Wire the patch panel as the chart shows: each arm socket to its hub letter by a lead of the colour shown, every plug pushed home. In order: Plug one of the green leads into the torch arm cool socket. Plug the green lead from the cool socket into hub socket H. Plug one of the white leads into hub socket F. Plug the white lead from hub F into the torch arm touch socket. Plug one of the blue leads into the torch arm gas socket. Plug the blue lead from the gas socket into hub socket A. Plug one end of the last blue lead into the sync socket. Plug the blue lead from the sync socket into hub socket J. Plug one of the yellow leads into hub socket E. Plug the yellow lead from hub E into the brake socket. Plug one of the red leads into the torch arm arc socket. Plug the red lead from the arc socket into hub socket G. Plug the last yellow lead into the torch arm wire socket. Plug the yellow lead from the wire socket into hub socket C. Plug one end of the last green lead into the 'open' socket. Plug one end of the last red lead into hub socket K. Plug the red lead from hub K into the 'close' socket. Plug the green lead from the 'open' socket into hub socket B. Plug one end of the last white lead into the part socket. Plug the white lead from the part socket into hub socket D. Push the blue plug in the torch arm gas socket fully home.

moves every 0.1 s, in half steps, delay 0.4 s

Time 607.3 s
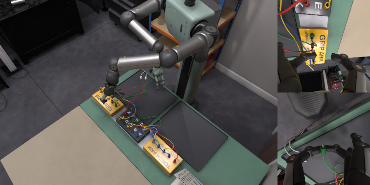C554 R527804505501600495534495406006t500486627i523578645m500509630r477577645e476706553 L444778442479598499428484433036t500528629i523398629m500474631r477397629e532695450

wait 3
R482494496495482505500 L517500516514480501500
R464490489490464514500 L534504531531460501500
R451486482489452522500 L546508538544446498500
R444484478490444526500 L553510544551438494500
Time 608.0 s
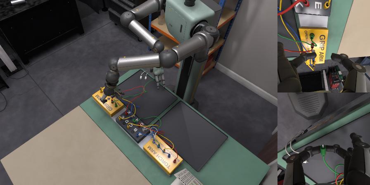C554 R527804504501600495534495406006t500486627i523578645m500509630r477577645e476706553 L444778442479598499428484433036t500528629i523398629m500474631r477397629e532695450

R439484479491440529500 L555510546554436488500
R437484479493440531500e498460510 L554510550555436484500
R437484479494442532500e500460508 L554508550557438479500
R437482479496440534500 L556508548558438473500
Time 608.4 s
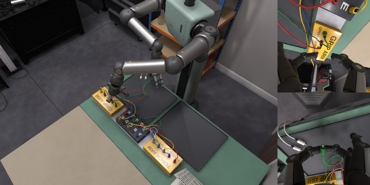C554 R516801500490599486565496424006t500486627i523578645m500509630r477577645e475699555 L453780450478596519459509409036t500527629i523398629m500474631r477397629e543701439

R439482479497442536500 L554508548557442468500
R439484481501444539500 L554512548556446464500
R445486483502452535500 L554516548557448460500
R454490485503460530500 L554520548556450456500
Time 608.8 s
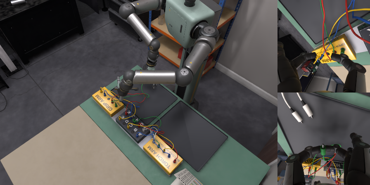C554 R502798495476594474591513461006t500486627i523578645m500509630r477577645e475691557 L465782461476586546509549413036t500527629i523398629m500474631r477397629e556714430

R471504491503474521500 L554522548555456451500
R486516497502488511500e504506493 L552522548556462448500
Re503506495 L547520542549468450500
R501502502 L541518536539476458500
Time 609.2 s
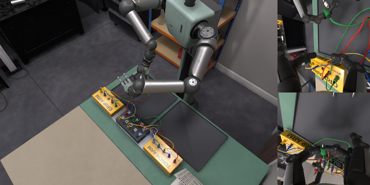C554 R489795490464586464593537496006t500486627i523578645m500509630r477577645e476686557 L477785471476569569556567452036t500527629i523398629m500474631r477397629e568727427

L532512528530484468500
R501498504 L522508520522490478500e507514504
L512504511511494488500
hold
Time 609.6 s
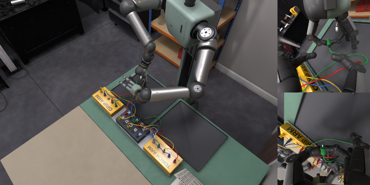C554 R487798489462585463591541502006t500486627i523578645m500509630r477577645e476687556 L487789480479549584586550492036t500527629i523398629m500474631r477397629e576739428

hold
Lt500501501
L501498504
hold
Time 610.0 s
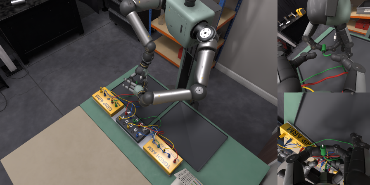C554 R487798489462585463591541502006t500486627i523578645m500509630r477577645e476687556 L490790482479543588591541502035t500527629i523398629m500474631r477397629e578741429

Lt500501500
hold
Lt500502500
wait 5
Lt500500501
hold
Lt500499500
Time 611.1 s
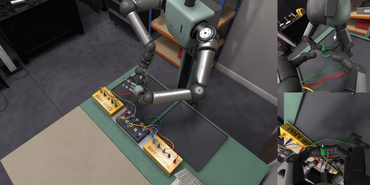C554 R487798489462585463591541501006t500486627i523578645m500509630r477577645e476687556 L489790482479543588591542502036t500528629i523398629m500474631r477397629e578741429

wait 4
L490486498504490482500
R500496502498498501500 L480470491508476465500
R491478496496492509500 L472458487512466451500e488488497
R482462488493486521500 L469454484516462442500e486482497
R472458479488476534500 L465448483518460441500e482482498
R461462472485470546500e505496495 L467452484520460441500e484482498
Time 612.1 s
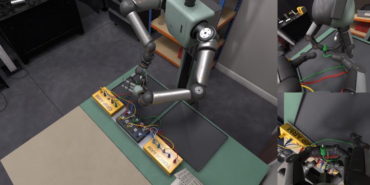C554 R487798489462584462591542502006t500486627i523578645m500509630r477577645e476686557 L487787481477543588595529511036t500528629i523398629m500474631r477397629e577741429

R459466472487472546500e491520502 L470464487518464449500e485488501
R464472477490478541500e484532506 L476482490516470459500
R475480486493484531500e491520504 L483504494511480472500
R483486492493490521500 L492520498506488483500
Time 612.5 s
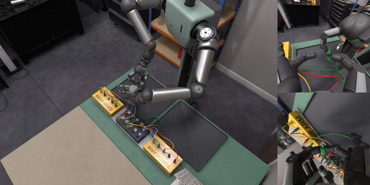C554 R481789484451570449577563512006t500486627i523578645m500509630r477577645e478682556 L480777477471543585590483539036t500528629i523398629m500474631r477397629e575737428

R495492497495496511500 L500516500
hold
hold
L501498504
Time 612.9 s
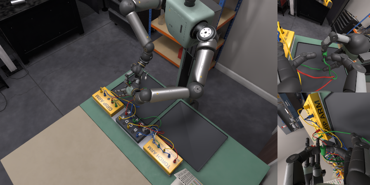C554 R474785479443554438558580516006t500486627i523578645m500509630r477577645e476686557 L475778474467543584576459550036t500528629i523398629m500474631r477397629e573738429

hold
hold
L500498502
hold
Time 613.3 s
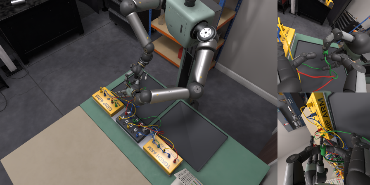C554 R474784479442553438556581516006t500486627i523578645m500509630r477577645e477686556 L476778474467543584576459551036t500528629i523398629m500474631r477397629e573738429

hold
hold
L501502515504504501500t500497500m500503500
L498506524508506502500t500495500m500505500
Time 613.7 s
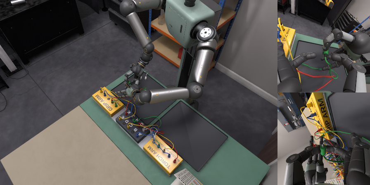C554 R474784479442553438557581516006t500486627i523578645m500509630r477577645e477687556 L475778474467543584576459551036t500528629i523398629m500474631r477397629e573738429

L498512526508508502500m500505500
L499514522506506501500t500496500m500505500
L500510518504504501500m500505500
L501504513t500497500m500505500
L502500507t500497499m500505500
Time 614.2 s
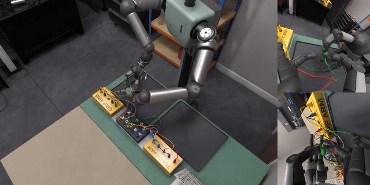C554 R474784479442553438557581516006t500486627i523578645m500509630r477577645e477687556 L475780477469539587578458547030t500525629i523398629m500477631r477397629e570739431

Lt500496499m500505500
Lt500496500m500505500
Lt500496500m500505500
Lt500501500m500505500
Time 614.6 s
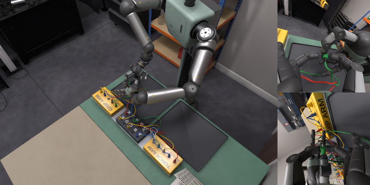C554 R474784479442553438557581516006t500486627i523578645m500509630r477577645e477687556 L474782480471537588579457543021t500522629i523398629m500483631r477397629e568740432

Lt500500499m500501499
Lt500494497i500502502m500509495r500501501
Lt500486493i500504504m500519487r500504503
Lt500480488i500506505m500527479r500507506
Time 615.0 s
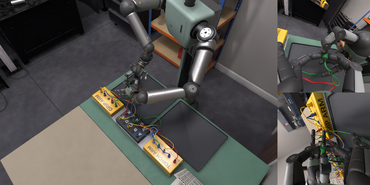C554 R474784479442553438557581516006t500486627i523578645m500509630r477577645e477687556 L475782480471537588579457544012t500518629i523398629m500488631r477397629e568740432

Li500506505r500506505
Lt500484491i500506505m500523484r500506505
Lt500488493i500506505m500519488r500506505
Lt500491495i500507505m500515492r500507505
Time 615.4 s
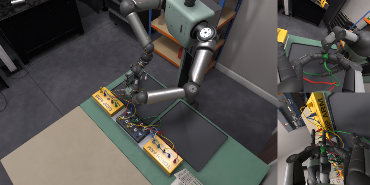C554 R474784479442553438557581516006t500486627i523578645m500510631r477577645e477687556 L475782480471537588579457544008t500517628i523400631m500491630r477400632e568740432

Li500506504r500506504
Li500493494r500493494
Li500489492
Li500488490r500489491
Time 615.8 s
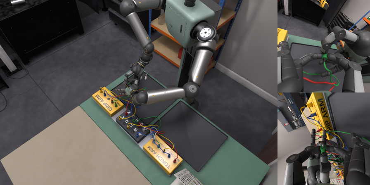C554 R474784479442553438556581516006t500486627i523578645m500510631r477577645e477687556 L475782480471537588579457544008t500516629i523407637m500490630r477407638e568740432

Li500492493r500491493
hold
hold
hold
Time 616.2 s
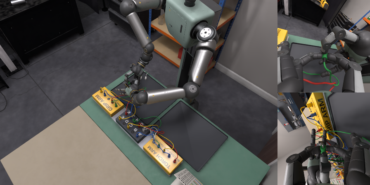C554 R474784479442553438557581516006t500486627i523578645m500510631r477577645e477686556 L475782480471537588579457544008t500516629i523402633m500490630r477404634e568740432

hold
hold
hold
Rt500509496m500483490
Rt500501500m500499500
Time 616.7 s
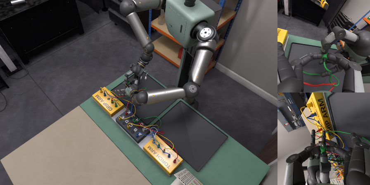C554 R474784479442553438557581516006t500486627i523578645m500510631r477577645e477686556 L475782480471537588579457544008t500516629i523397628m500490630r477396628e568740432

Rt500499500
R501498502m500500499
Rt500499499
Ri500502499m500500499r500502499
Rt500495500i500503499m500504499r500503499
Rt500492501i500513493m500509499r500514493
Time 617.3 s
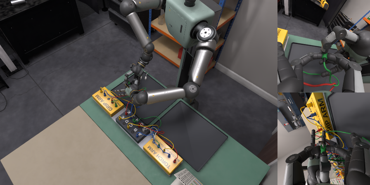C554 R474784479442553438557581516010t500484627i523578645m500512632r477577645e477686556 L475782480471537588579457544008t500516629i523397628m500490631r477396628e568740432

Rt500492502i500514492m500509499r500517491
Rt500496502i500513491m500505500r500515490
Rt500500501i500512491m500501500r500510492
Rt500503500i500510492m500499500r500508494
Rt500503500r500506495
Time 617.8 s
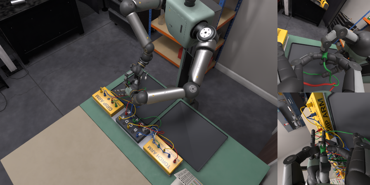C554 R474784479442553438557581516024t500477628i523588640m500519630r477590639e477687556 L475782480471537588579457544008t500516629i523397628m500490631r477396628e568740432

Ri500504497
hold
hold
R504496507
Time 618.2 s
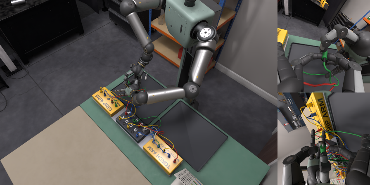C554 R474784479442553438557581516024t500478628i523600631m500520630r477601631e477687556 L475782480471537588579457544008t500516629i523397628m500490631r477396628e568740432

R509492514
R515482530 L505498497
R524472547 L512494486
R525474543 L513480479497502505500e508470485
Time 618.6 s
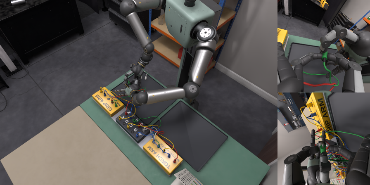C554 R474784479442553438557581516023t500479628i523603629m500519630r477602629e477686556 L475782480471537588579457544008t500516629i523397628m500490631r477396628e568740432

R513486522 L508458477488504514500e509456478
R504496507 L504454466477512527500
L506474448463522543500
L506486433454528553500
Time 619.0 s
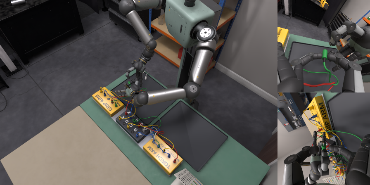C554 R478780487443553437557581516023t500479628i523603629m500519630r477602629e475685558 L476780477471537588580459543008t500516629i523397628m500490631r477396628e570738430

L507492430452532556500
L509492430450536554500
L509492430449540549500
L507492430450542548500
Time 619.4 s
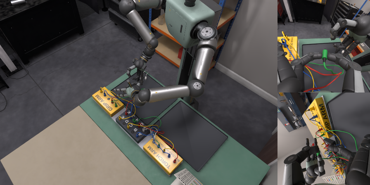C554 R478779487442553438557581516023t500479628i523603629m500519630r477602629e475685558 L477774465470550582593495537008t500516629i523397628m500490631r477396628e572726426

L506492432448546545500
L508494432449548541500
L509494430449552539500
L508498432450554535500
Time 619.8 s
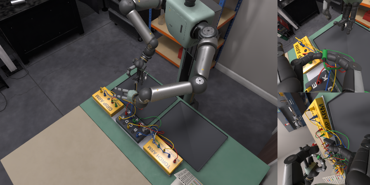C554 R478779487442553438557581516023t500479628i523603629m500519630r477602629e475685558 L478774448469566569591541502008t500516629i523397628m500490631r477396628e572715424

L506504432449556533500e482458506
L508508432450556529500e486460507
L509508430450560527500
L509510430451562523500
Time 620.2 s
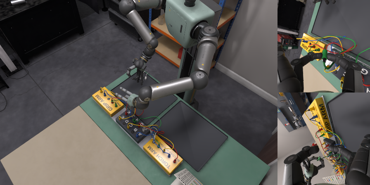C554 R478779487442553438557581516023t500479628i523603629m500519630r477602629e475685558 L480773432470579553566557452008t500516629i523397628m500490631r477396628e570705424

L507512430450562519500
L508514434453560515500
L507522438456558510500
L505540452466548506500
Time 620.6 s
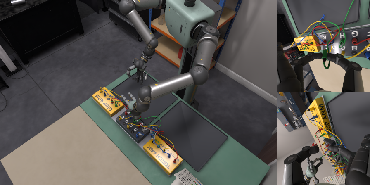C554 R478779487442553438557581516023t500479628i523603629m500519630r477602629e475685558 L481776415472589535524542412008t500516629i523396628m500490631r477396628e568698425

L503562470479532503500
L503566486487516501500
L504550493491508502500
L502528499
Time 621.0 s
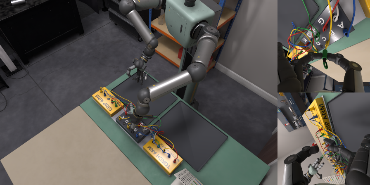C554 R478779487442553438557581516023t500479628i523603629m500519630r477602629e475685558 L482783401475595517480513403008t500516629i523396628m500490631r477396628e564696426

L503508503498502501500
hold
hold
hold
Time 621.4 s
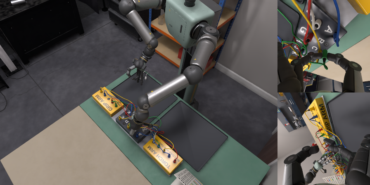C554 R478779487442553438557581516023t500479628i523603629m500519630r477602629e475685558 L483794398475596514472507404008t500516629i523396628m500490631r477396628e563700427

hold
hold
R503500503
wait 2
R503498505
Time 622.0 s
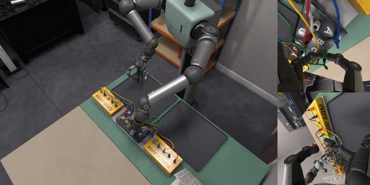C554 R478779487442553438557581516023t500479628i523603629m500519630r477602629e475685558 L483794398475596513471506404008t500516629i523396628m500490631r477396628e563701426

hold
L501500502
L502506500499500498500
L502510500499500496500
L500512502499500496500
L500512502
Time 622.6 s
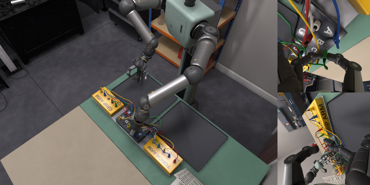C554 R479780487442553438557581516023t500479628i523603629m500519630r477602629e475686558 L483794398475596513471506404008t500516629i523396628m500490631r477396628e563701427

L501510504
L501508504
L501506504
L501506504
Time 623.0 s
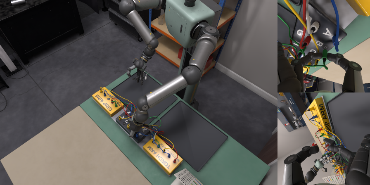C554 R479780487442553438557581516023t500479628i523603629m500519630r477602629e475686558 L482797398478597513471506404008t500516629i523396628m500490631r477396628e560703428

L501506504
hold
hold
L503510503
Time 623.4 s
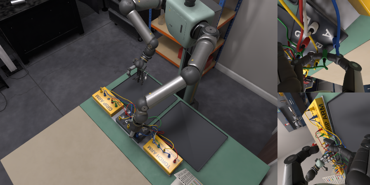C554 R479780487442553438557581516023t500479628i523603629m500519630r477602629e475686558 L482799398477597513471506404008t500516629i523396628m500490631r477396628e560704428

L503516503
L503520505
L503524505
L503522503
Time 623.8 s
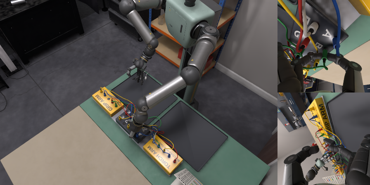C554 R479780487442553438557581516023t500479628i523603629m500519630r477602629e475686558 L482799398477597513471506404008t500516628i523396628m500490630r477396628e559704428

hold
L505502503
L505492503
L503492503
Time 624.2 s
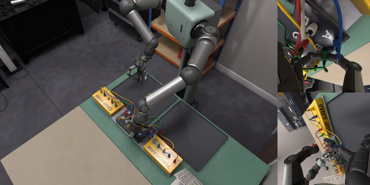C554 R479780488442553438557581516023t500479628i523603629m500519630r477602629e475686558 L482801398477597513471506404008t500516628i523396628m500490630r477396628e559706428

hold
hold
L501496502t500500501i500501501m500494500r500501501
L502498500t500504501m500489499
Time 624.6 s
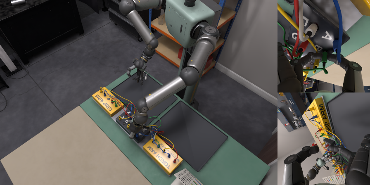C554 R478780487442553438557581516023t500479628i523603629m500519630r477602629e475686558 L482801397478597513471506404008t500516628i523396628m500490631r477396628e559705428

L501500502t500506501m500487499
Lt500506500m500489499
Lt500503500
L501496502t500501500
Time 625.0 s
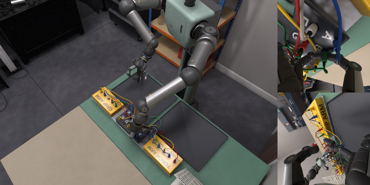C554 R479780487442553438557581516023t500479628i523603629m500519630r477602629e475686558 L482801397477597513471506404011t500516629i523397628m500488631r477397629e559705428

L501494504498500501500m500499501
L501490506495500503500m500501501
L499488506493500504500m500504501
L499488506493500504500m500505500
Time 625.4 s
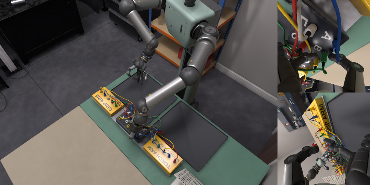C554 R479780487442553438557581516023t500479628i523603629m500519630r477602629e475686558 L482801397478597513471506404028t500521629i523397629m500476630r477397629e559705428

L499490506m500504500
hold
L501498504498500500500
Lt500499500
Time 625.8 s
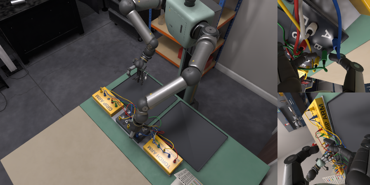C554 R479780487442553438557581516023t500479628i523603629m500519630r477602629e475686558 L482800397475596509471502404026t500522629i523397629m500478631r477397629e563704427

hold
hold
hold
hold
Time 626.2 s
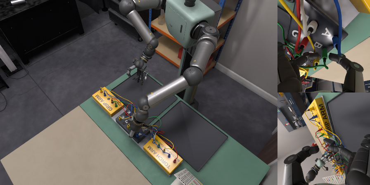C554 R479780487442553438557581516023t500479628i523603629m500519630r477602629e475686558 L482799398475597508471500404023t500522629i523397629m500481630r477397629e563703426

Lt500497499m500503500
Lt500495499m500505500
Lt500496500
Lt500496500m500505500
Lt500502500m500505500
Lm500505500
Lt500498499i500501501m500504498
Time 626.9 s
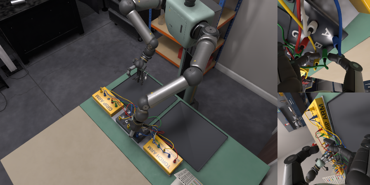C554 R479780487442553438557581516023t500479628i523603629m500519630r477602629e475686558 L482799398475597508471500404015t500518629i523397629m500485630r477397629e563703426

Lt500489495i500505504m500515491r500503502
Lt500482490i500506505m500523483r500506505
Lt500483489i500506505m500523483r500506505
Lt500483490i500506505m500524483r500506505
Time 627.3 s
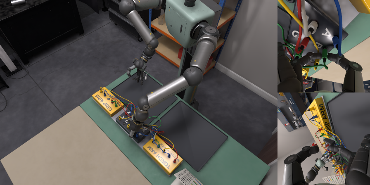C554 R479780487442553438557581516023t500479628i523603629m500519630r477602629e475686558 L482799398475597508471500404012t500518629i523397629m500489630r477397629e563703426

Lt500483489i500506505m500525482r500506505
Lt500482489i500506505m500526481r500506505
Lt500481487i500507505m500528478r500507505
hold
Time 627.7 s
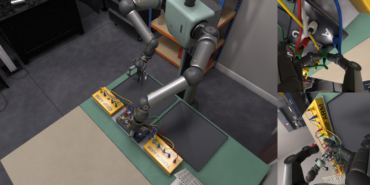C554 R479780487442553438557581516023t500479628i523603629m500519630r477602629e475686558 L482799398475597508471500404008t500515628i523403633m500489630r477403634e563703426

Li500506504
Li500507504r500503502
hold
hold
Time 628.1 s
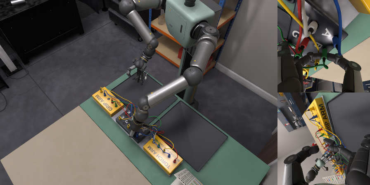C554 R479780487442553438557581516023t500479628i523603629m500519630r477602629e475686558 L482799398475597508471500404008t500515629i523406636m500489630r477409639e563703427

Li500507504r500502501
hold
Li500507504r500503501
Li500507504r500504502
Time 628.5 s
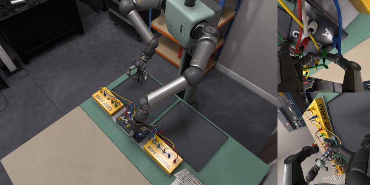C554 R479780487442553438557581516023t500479628i523603629m500519630r477602629e475686558 L482799398475597508471500404008t500515629i523408637m500489630r477411640e563703427

L501504502r500505503
L503512503r500506503
L503520503
L504528501
L503530503t500481487r500505502
